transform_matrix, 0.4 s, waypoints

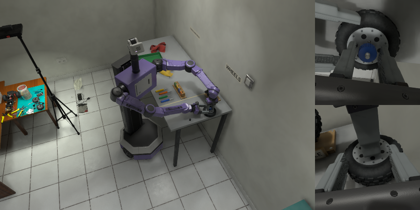R 591 302 54, 58 77 -28, 80 -60 1, 70. L 617 329 64, 1 0 -100, 52 86 0, 39. Base. Camera 1120 -900 1523, -45 48 -75, 74 67 -2
right matrix: 0.162 0.800 0.578 0.591 0.226 -0.600 0.767 0.302 0.961 0.007 -0.278 0.054; gripper: 0.070
left matrix: -0.856 0.517 0.006 0.617 0.517 0.856 0.001 0.329 -0.004 0.004 -1.000 0.064; gripper: 0.039
base: 0.000 0.000 0.000

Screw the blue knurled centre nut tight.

right matrix: 0.190 0.795 0.576 0.594 0.245 -0.606 0.756 0.301 0.951 -0.003 -0.310 0.038
left matrix: -0.909 0.416 -0.002 0.621 0.416 0.909 -0.003 0.330 0.000 -0.004 -1.000 0.061
